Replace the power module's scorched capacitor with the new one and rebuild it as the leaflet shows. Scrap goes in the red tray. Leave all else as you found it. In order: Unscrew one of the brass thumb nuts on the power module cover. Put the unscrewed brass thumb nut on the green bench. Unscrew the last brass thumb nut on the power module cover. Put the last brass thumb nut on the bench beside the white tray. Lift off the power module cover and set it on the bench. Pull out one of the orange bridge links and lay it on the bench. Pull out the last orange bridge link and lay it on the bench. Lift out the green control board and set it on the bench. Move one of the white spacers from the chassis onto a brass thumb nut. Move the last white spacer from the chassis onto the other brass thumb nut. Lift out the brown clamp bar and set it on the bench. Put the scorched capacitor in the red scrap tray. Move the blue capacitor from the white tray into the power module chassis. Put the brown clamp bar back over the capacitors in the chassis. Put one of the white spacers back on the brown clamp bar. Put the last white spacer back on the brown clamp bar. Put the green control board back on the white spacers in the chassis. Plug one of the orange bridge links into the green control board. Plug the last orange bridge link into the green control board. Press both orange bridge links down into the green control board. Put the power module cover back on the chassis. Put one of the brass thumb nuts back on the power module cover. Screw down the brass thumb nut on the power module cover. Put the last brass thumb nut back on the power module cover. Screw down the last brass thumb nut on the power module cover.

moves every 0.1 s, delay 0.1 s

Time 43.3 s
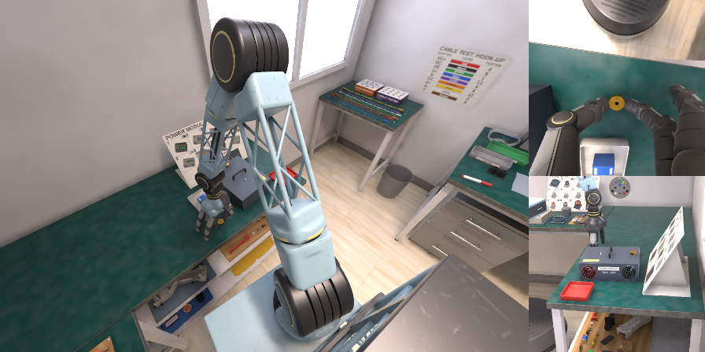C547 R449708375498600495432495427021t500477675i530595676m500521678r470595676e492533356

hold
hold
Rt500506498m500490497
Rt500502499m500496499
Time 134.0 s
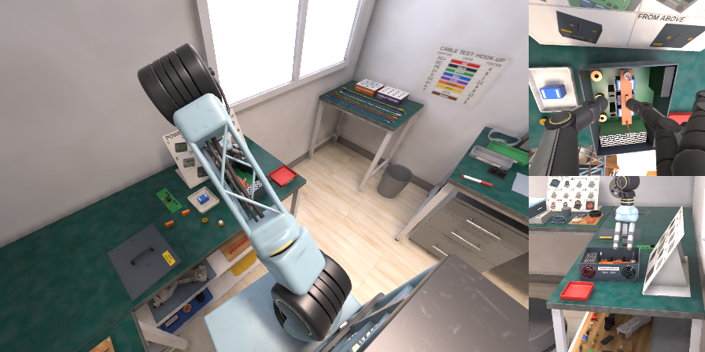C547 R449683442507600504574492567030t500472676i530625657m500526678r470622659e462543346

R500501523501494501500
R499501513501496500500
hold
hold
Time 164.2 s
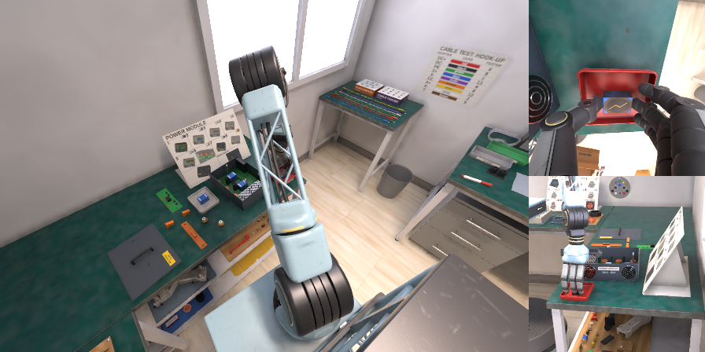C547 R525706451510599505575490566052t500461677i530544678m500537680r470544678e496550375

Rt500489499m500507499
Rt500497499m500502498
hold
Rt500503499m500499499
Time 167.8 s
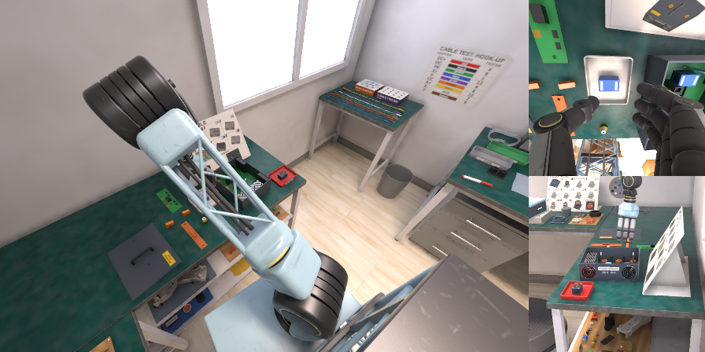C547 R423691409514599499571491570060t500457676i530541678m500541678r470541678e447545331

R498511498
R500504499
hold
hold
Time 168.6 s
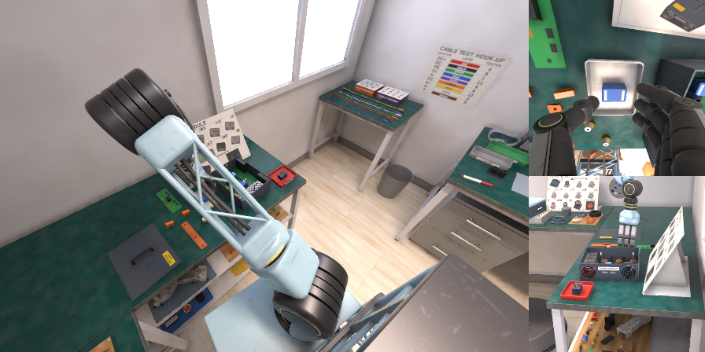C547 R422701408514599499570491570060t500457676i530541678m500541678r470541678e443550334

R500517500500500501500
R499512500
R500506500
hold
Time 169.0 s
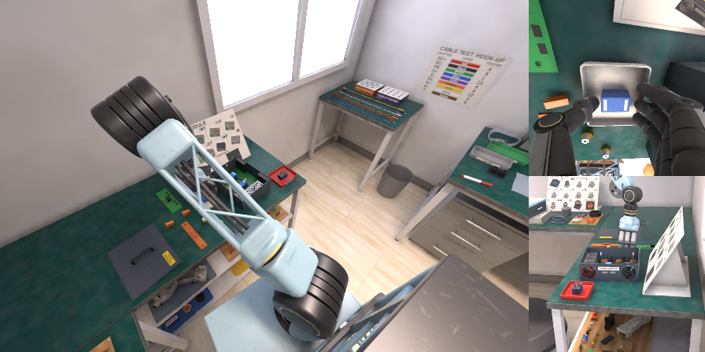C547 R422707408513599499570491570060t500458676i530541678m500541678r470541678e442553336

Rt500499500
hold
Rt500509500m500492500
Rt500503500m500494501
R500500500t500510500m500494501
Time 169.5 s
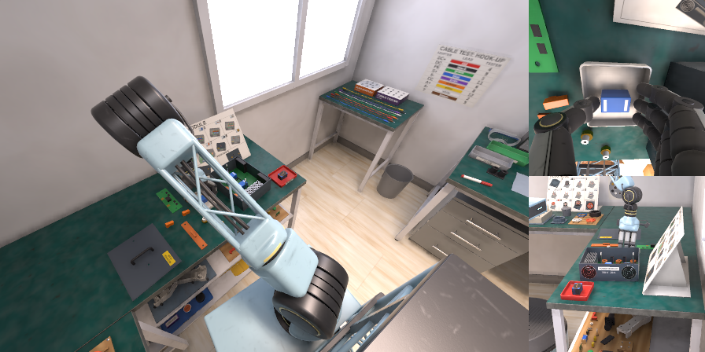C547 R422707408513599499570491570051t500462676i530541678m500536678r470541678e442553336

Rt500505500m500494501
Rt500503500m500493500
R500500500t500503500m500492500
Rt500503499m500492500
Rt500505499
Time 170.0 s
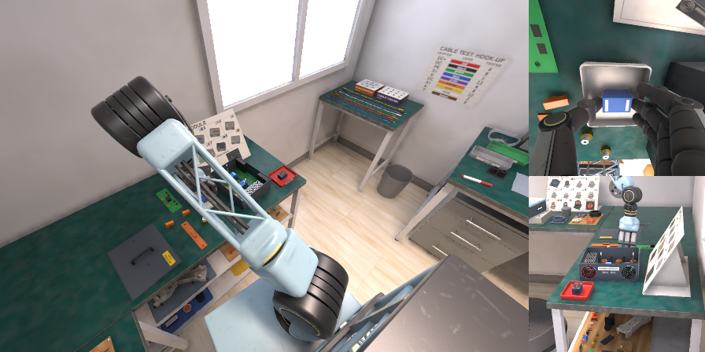C547 R422707408513599499570491570046t500464676i530541678m500533680r470541678e442553336

Rt500506498
Rt500507498
Rt500508498
hold
hold
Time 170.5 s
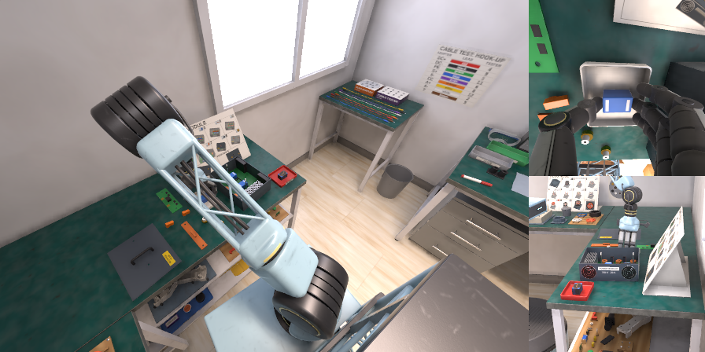C547 R422707408513599499570491570045t500465676i530541678m500534681r470541678e442553336

R500491500
R500480500
R502467501501500500500
R506460505502500500500
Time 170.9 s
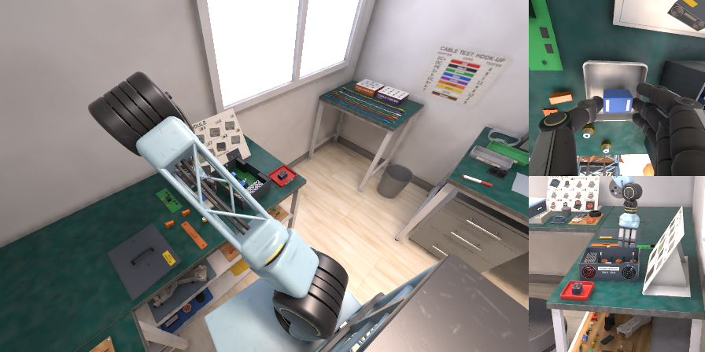C547 R422701408513599499570491570045t500466676i530541678m500534681r470541678e443551334

R517457513504499501500
R530461522505499501500
R539470527505500501500
R542480529504499501500
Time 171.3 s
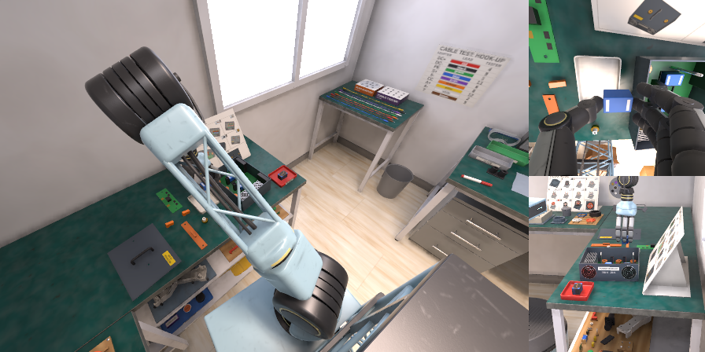C547 R433683417511599506570487570045t500466676i530541678m500534681r470541678e454538330

R543489530504499501500
R545494532505500501500
R546498531505500501500
R543500529505499501500
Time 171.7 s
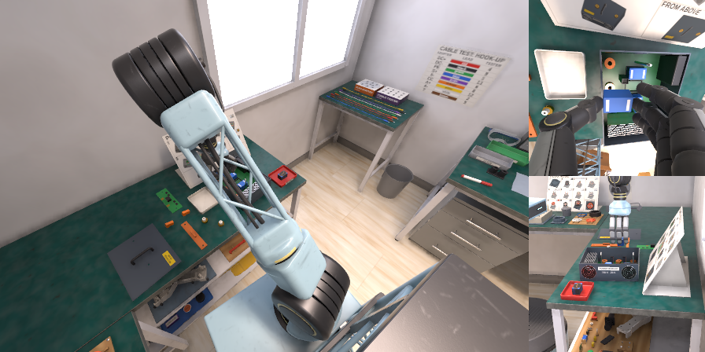C547 R449680428510599512570485570045t500466676i530541678m500534681r470541678e461535334

R532510521504499501500
R519519513
R508522506
R503519502
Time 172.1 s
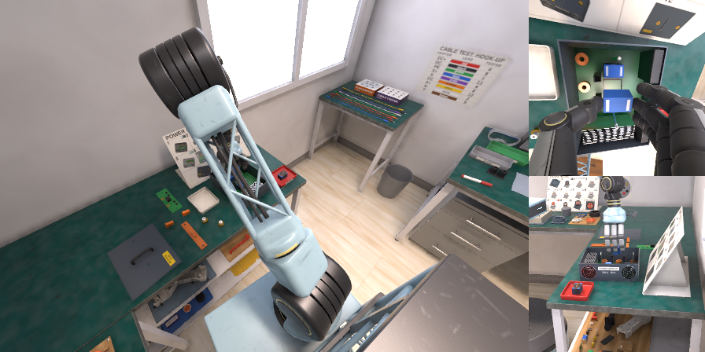C547 R462686437508598516569483570045t500466676i530541678m500534681r470541678e467537344

R501511499501500500500
R500504500
hold
hold
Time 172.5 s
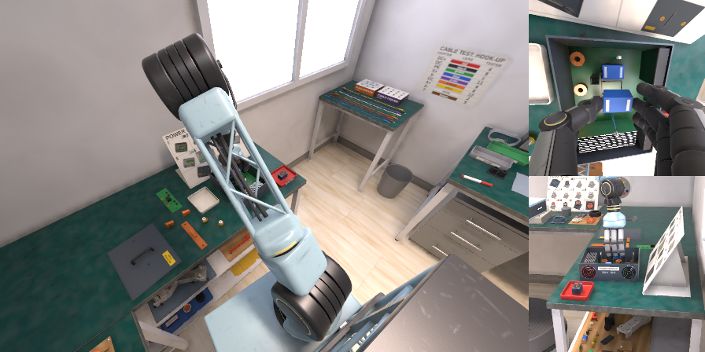C547 R462689437508598517569482570045t500466676i530541678m500534681r470541678e466539345

R501508499501500499500
R501517499502500498500
R500524498
R500524498
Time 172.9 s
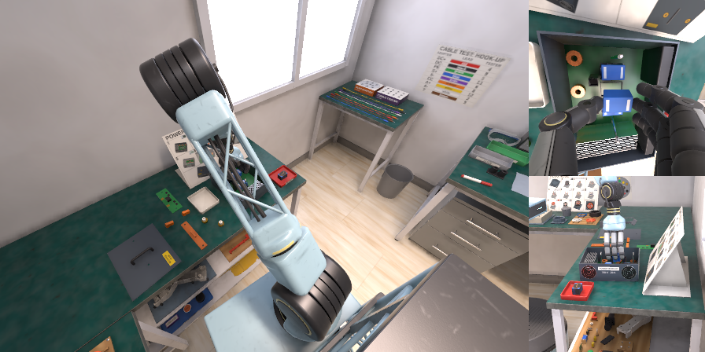C547 R462694437510598518569480570045t500466676i530541678m500534681r470541678e464541346

R501520499
R501515500
R500510500
R501506500
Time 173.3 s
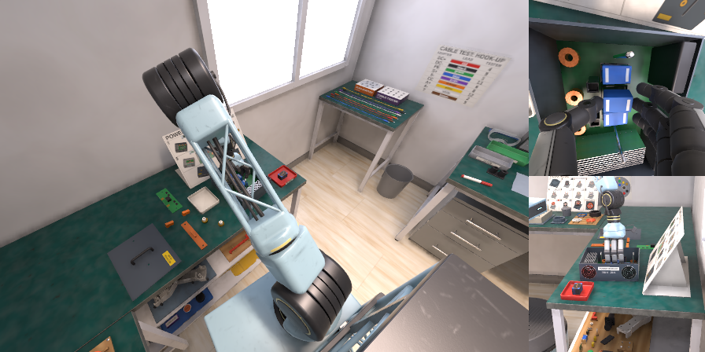C547 R462703437510598518569480570045t500466676i530541678m500534681r470541678e461546350

R501503500
hold
R501500498
R502500497
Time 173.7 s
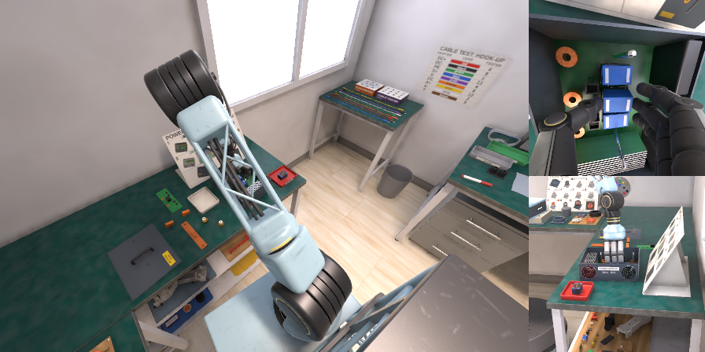C547 R462703436510598518569480570045t500466676i530541678m500535681r470541678e461546350

R501499497
R500499496
R499500497
R499502499498500500500
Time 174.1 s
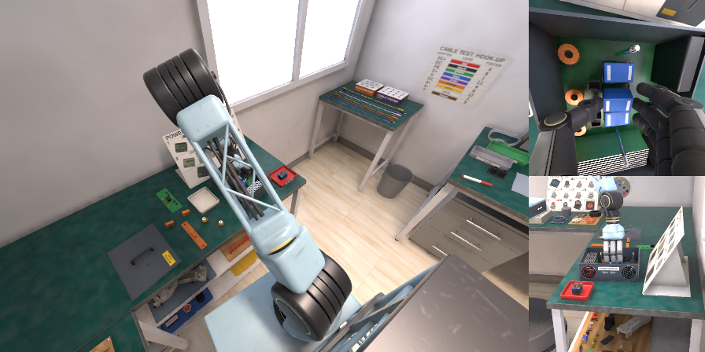C547 R462703435510598519569480570045t500466676i530541678m500535681r470541678e461546350

R500503502495499500500
R500504504492499500500
R500504505492499499500
R499503505492500498500
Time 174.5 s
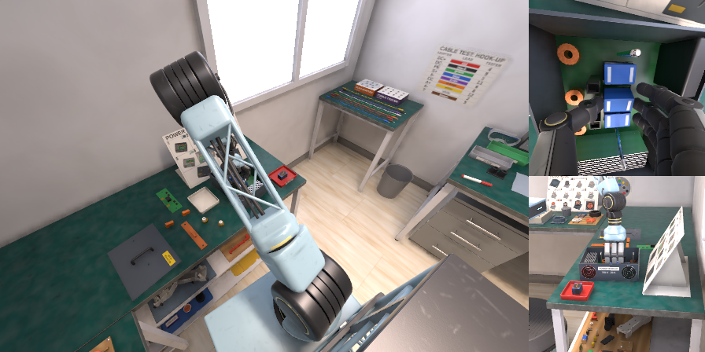C547 R462705436510599509568486572045t500467675i530541678m500536681r470541678e462549354

R498502504494500497500
R498501503495500496500
hold
R500501501
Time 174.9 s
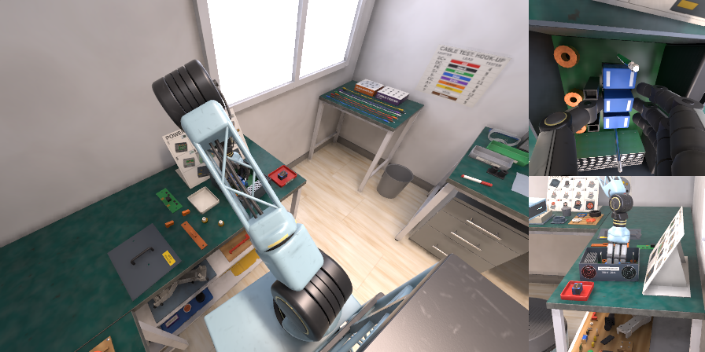C547 R462705437515599502568488573045t500467675i530541678m500535681r470541678e460553357

hold
hold
Rt500487500m500509500
Rt500485500m500510500
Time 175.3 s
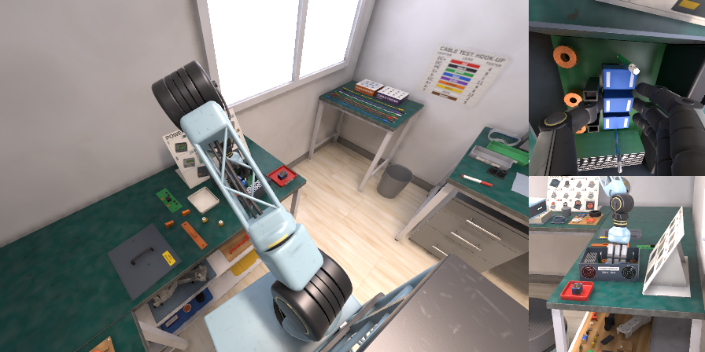C547 R462705437515599502568488573047t500465675i530541678m500536681r470541678e460553357

Rt500484500m500511500
Rt500489500m500507499
Rt500497500m500502498
Rt500501500
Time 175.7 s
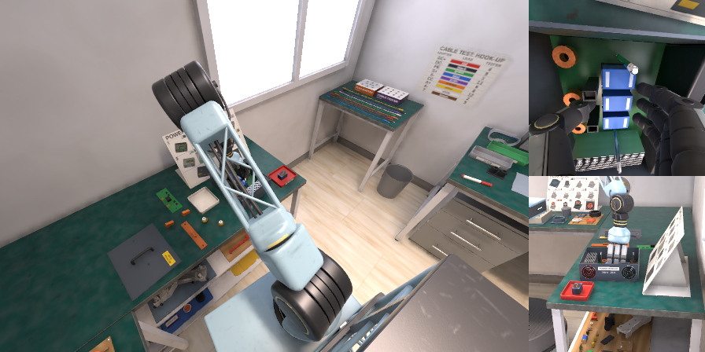C547 R462706437515599502568488573071t500451675i530541678m500546680r470541678e460553357

Rt500504501m500499499
Rt500503500m500499499
hold
hold
R499490500t500502500i500499500m500498499r500498500
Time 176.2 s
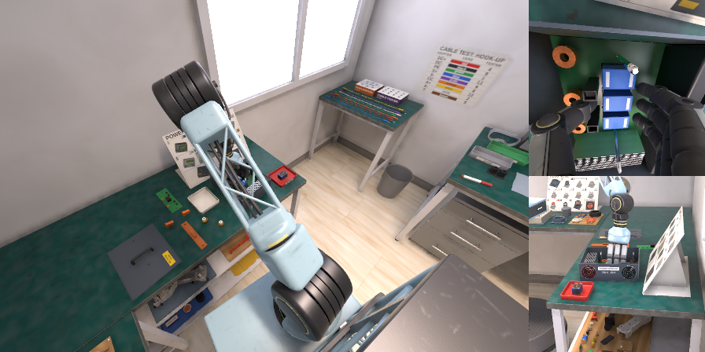C547 R462706437515599502568488573067t500454676i530541678m500544678r470541678e460553357

R499478500t500505500i500495500m500494500r500495500
R499464500t500508500i500492500m500491500r500491500
R500457499t500511500i500489500m500489500r500489500
R497457492t500512500i500488500m500489500r500488500
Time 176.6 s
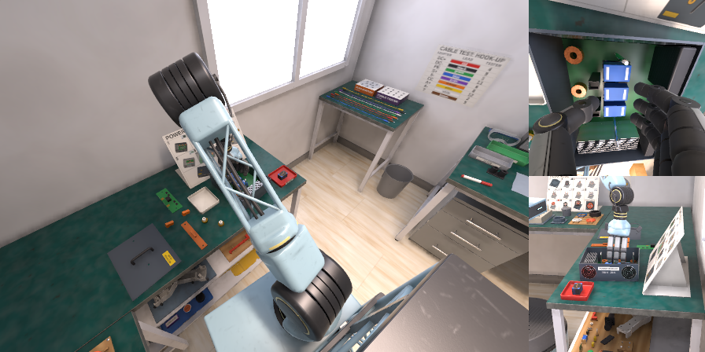C547 R461692437515599503568488573052t500460676i530534678m500536678r470533678e463545351

R492464482t500512500i500488500m500489500r500488500
R483479467500500501500t500512500i500489500m500488500r500489500
R476492456499500502500t500512500i500495500m500489500r500495500
R474500451499500502500t500505500i500495500m500494500r500496500
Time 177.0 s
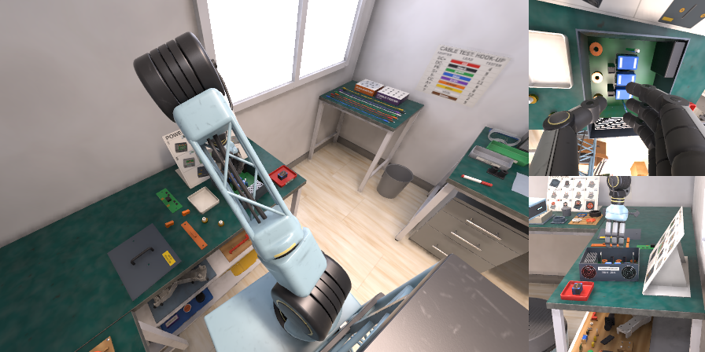C547 R455682425513599503568489573025t500474676i530521678m500523678r470521678e464536339

R473503451500500502500t500505500m500496500
R473505451500501502500t500502499m500498499r500497499
R473504450499501502500t500509497i500496498m500495498r500494498
R475505451499500502500t500501500i500499500m500499500r500499500
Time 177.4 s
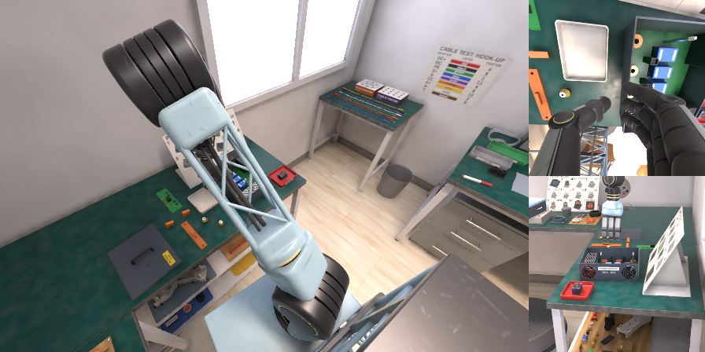C547 R444684403510599503569491572016t500479675i530518678m500518677r470518678e462530326

R476505452500500503500t500505498i500497499m500497499r500498499
R476510453500500503500t500498502i500502501m500501501r500502501
R475514454
R474517455499500502500i500502501m500502501r500502501
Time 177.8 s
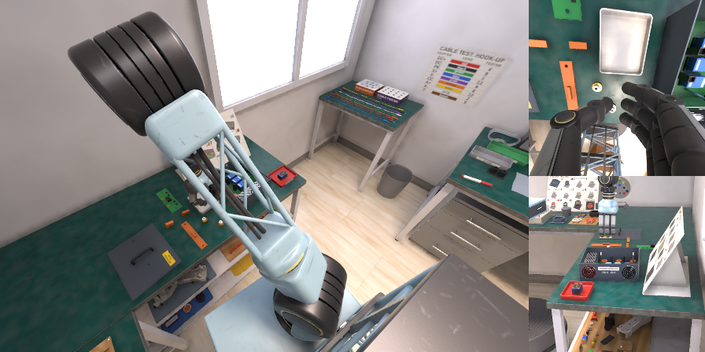C547 R434687386507600503569493572013t500481675i530517677m500517678r470517677e461528319

R474517456499500503500
R479515461
R483514467500500502500
R487513474
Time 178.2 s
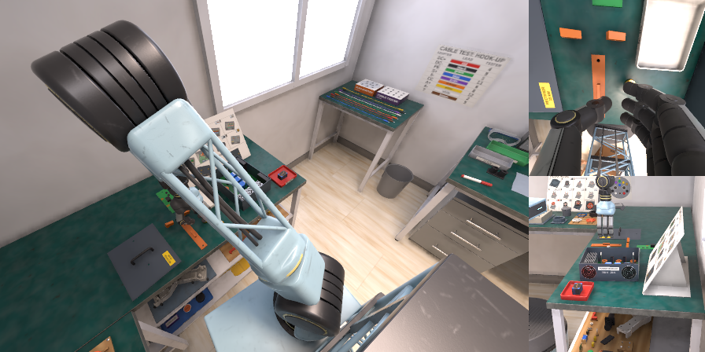C547 R424695366504600503569495572016t500479676i530519678m500518678r470518678e456529310

R491510482
R495505490500500501500
hold
R500500500
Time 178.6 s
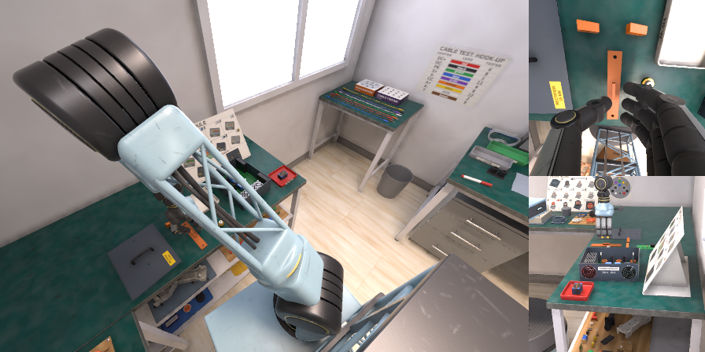C547 R421697361503600503569496572016t500479676i530519678m500518678r470518678e454530308

hold
hold
hold
R500508501
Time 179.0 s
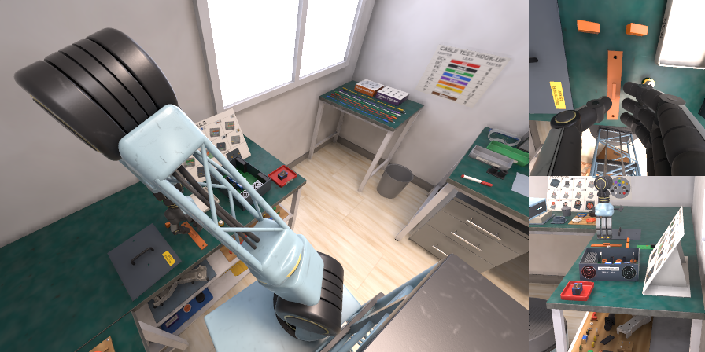C547 R421697361503600503569496572016t500479676i530519678m500518678r470518678e454530309

R500518501499500500500
R500523501
R500521501
R500516499
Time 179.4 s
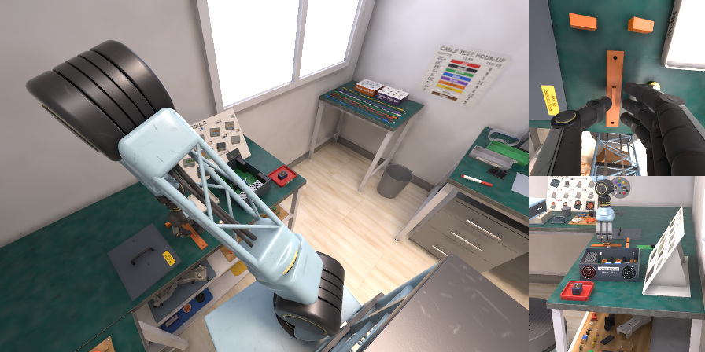C547 R421706361503600502569497572016t500479676i530519678m500518678r470518678e449535314

R500512499
R501507499
hold
hold
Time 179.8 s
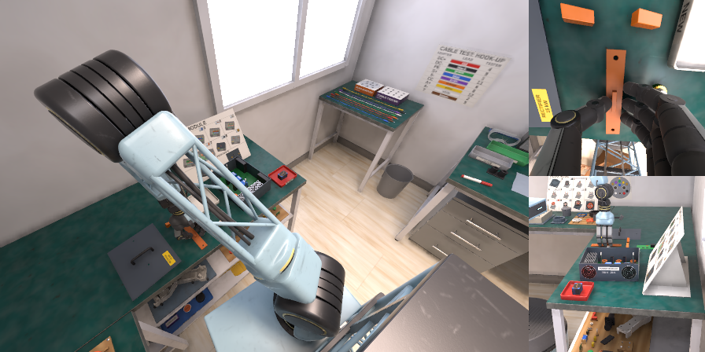C547 R421709361503600502569497572016t500479676i530519678m500518678r470518678e448537315

Rt500503500i500498500m500498500r500498500
Rt500501500i500495500m500495500r500495500
R500500500i500495500
Ri500495500m500495500r500495500
Ri500495500m500495500r500495500
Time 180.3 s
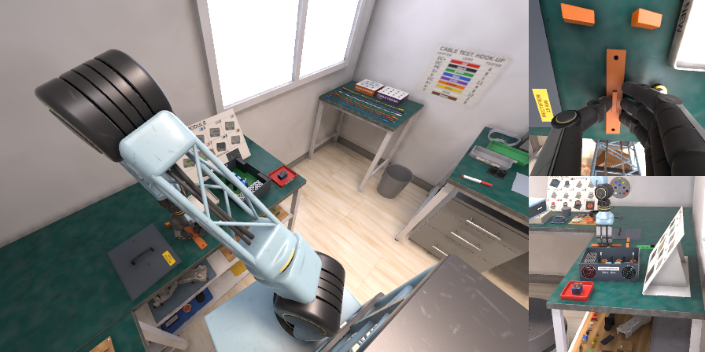C547 R421709361503600502569497572011t500480676i530514678m500514678r470514678e448537315

Ri500495500m500495500r500495500
Ri500494500m500498500r500499500
Rt500506498i500497499m500497499r500497499
Rt500515494i500493496m500493496r500493496
Rt500523490i500489494m500489495r500488495
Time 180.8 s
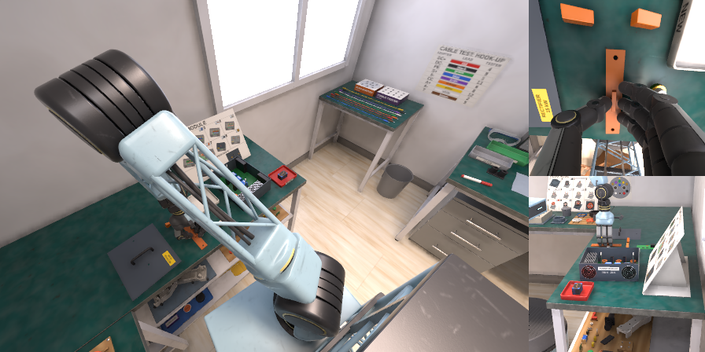C547 R421709361503600502569497572008t500480676i530511679m500511679r470512679e448537315

Rt500524489i500488494m500487494r500487494
hold
Rm500487494
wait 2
R501492500
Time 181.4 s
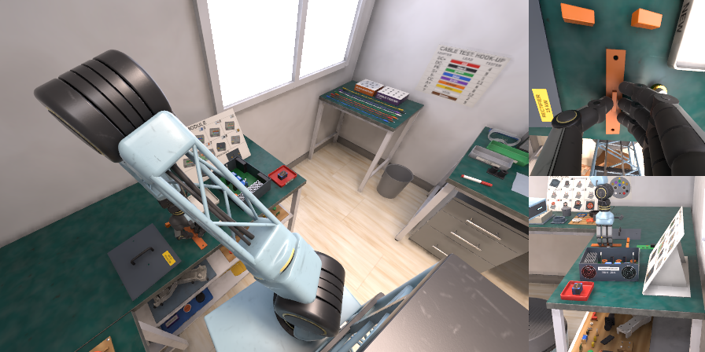C547 R421709361503600502569497572007t500482676i530512679m500512678r470512679e448537315

R503482501
R503471504
R504464509
R508462521
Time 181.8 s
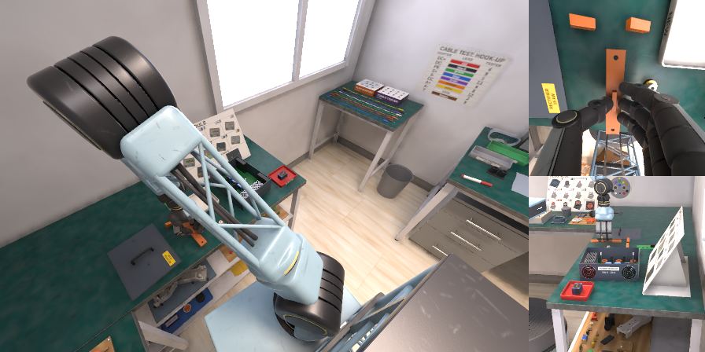C547 R422698363502600502569497572007t500482676i530512679m500512678r470512679e454530311

R514465532
R520472541500500500500
R524478544
R527483545501500500500
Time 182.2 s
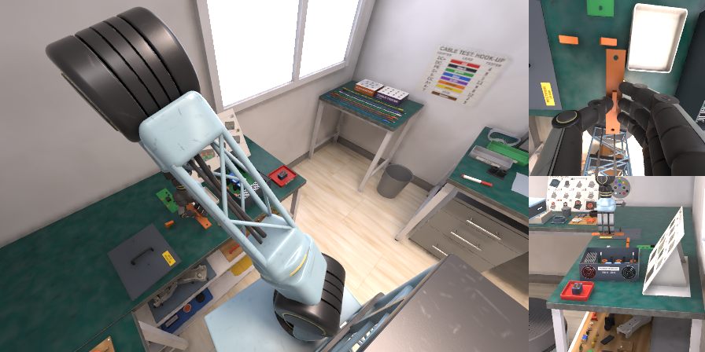C547 R430685379502600502569497572007t500482676i530512679m500512678r470512679e463525315

R528487546
R528491548
R527493549e504507523
R526496549e503509524
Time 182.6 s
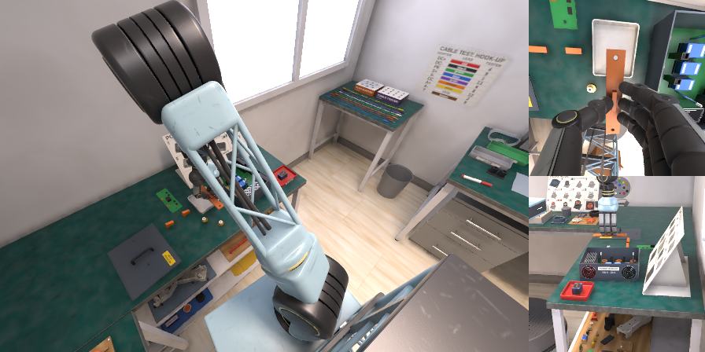C547 R442681399502600503569497572007t500482676i530512679m500512678r470512679e468526324

R525497547e504509526
R526498545e506509526
R526499543501500500500e507509526
R525499542e507510526
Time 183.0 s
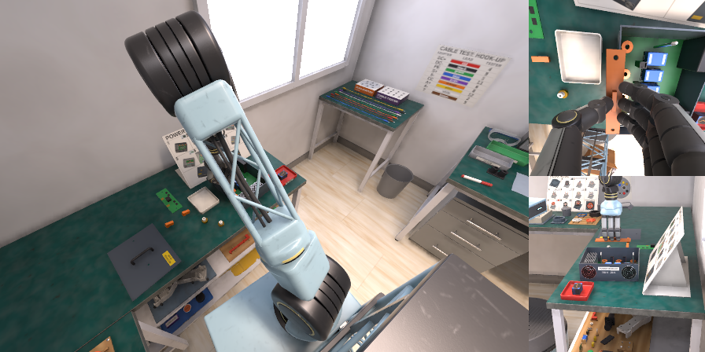C547 R452680419502600503569496572007t500482676i530512679m500512678r470512679e470530336

R524499542e507511525
R520500538e506511523
R516501532e505510520
R511504522e503508515
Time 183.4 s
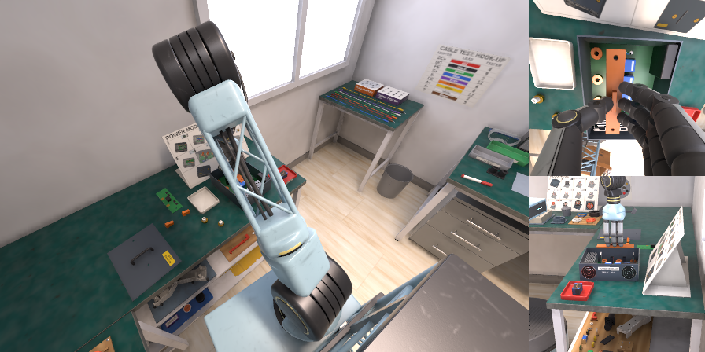C547 R461680435502600503569496572007t500482676i530512679m500512678r470512679e472535346

R507507512e501507510
R503505504e500503504
Re499501500
R500500500501500499500
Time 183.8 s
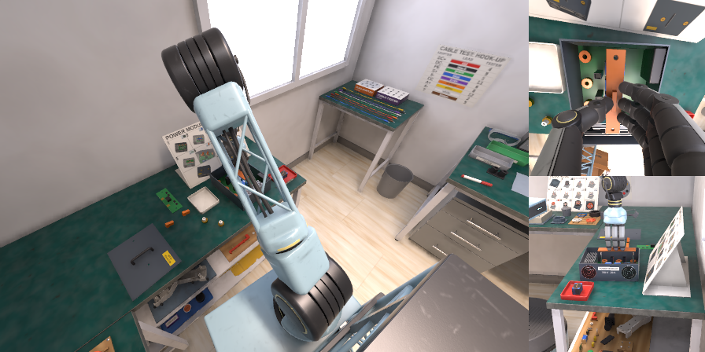C547 R463682438502600503569496572007t500482676i530512679m500512678r470512679e473537349

hold
hold
R501502500500499500500
R501504500
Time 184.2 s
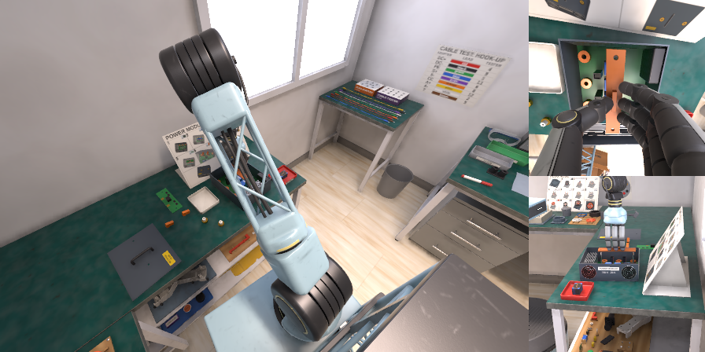C547 R463682438503600504569495573007t500482676i530512679m500512678r470512679e472537349

R500504501
R499503501
R499502500
R500502499
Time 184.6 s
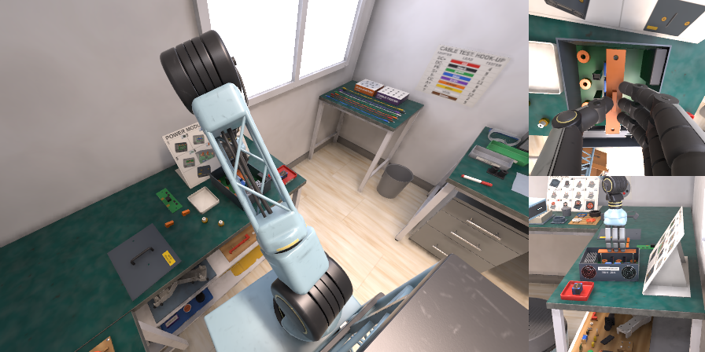C547 R463684439503600504568495573007t500482676i530512679m500512678r470512679e471538350

R501501499
R502501500
R502501501
hold
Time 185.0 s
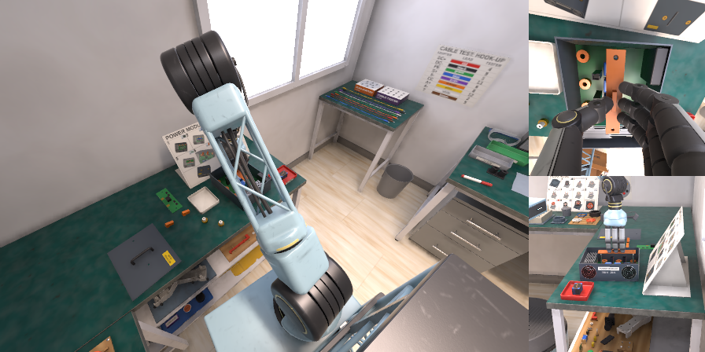C547 R463685438503600504568495573007t500482676i530512679m500512678r470512679e472538350

R500500501
R499501500
hold
R500501499
R501500499
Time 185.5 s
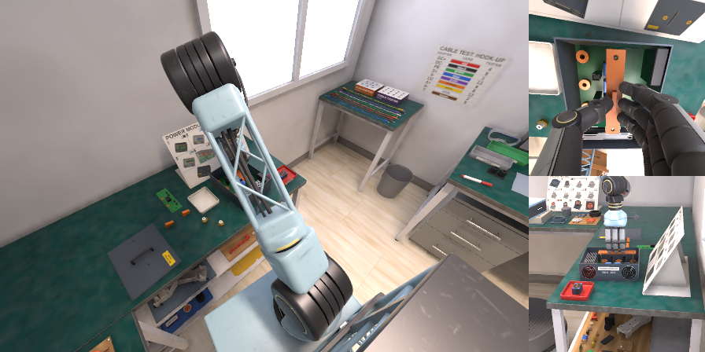C547 R463685439503600504568495573007t500482676i530512679m500512678r470512679e471539350

hold
hold
R500506500
R501513500
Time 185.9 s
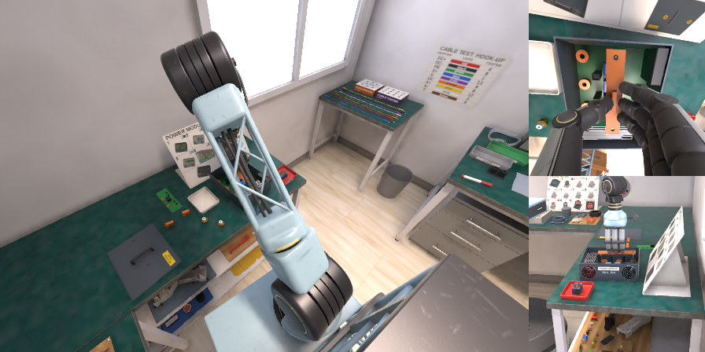C547 R463685438503600504568495573007t500482676i530512679m500512678r470512679e471539351

R501518500
R501518499
R501518500
R501518501
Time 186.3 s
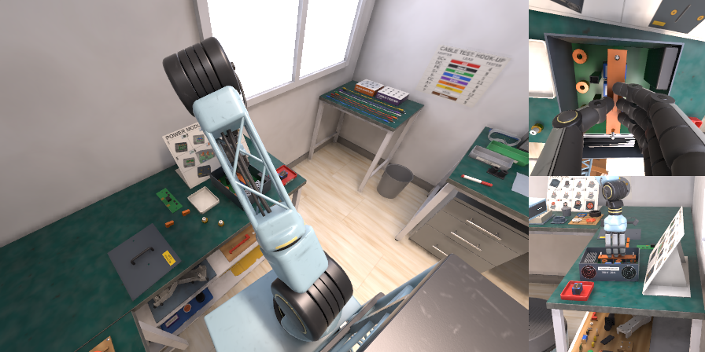C547 R463693438503600504568495573002t500483675i530500673m500509677r470513679e470543354

R501517501
R500514501
R500508501
R501503500
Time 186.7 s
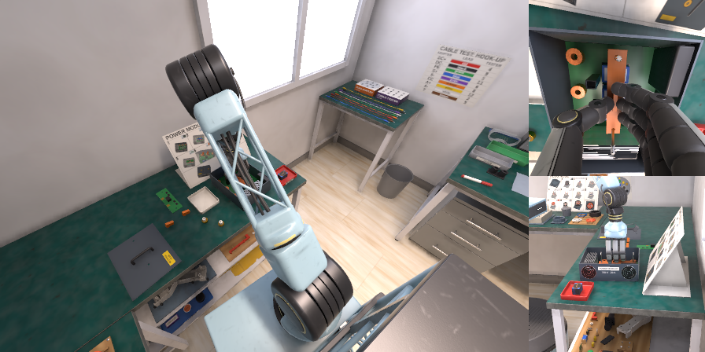C547 R463699438503600504568495573002t500483675i530499673m500509677r470513679e469546357

hold
hold
Ri500501500m500490496
Rt500516493i500505502m500495497r500490495
Rt500505498i500513504m500503500r500499498
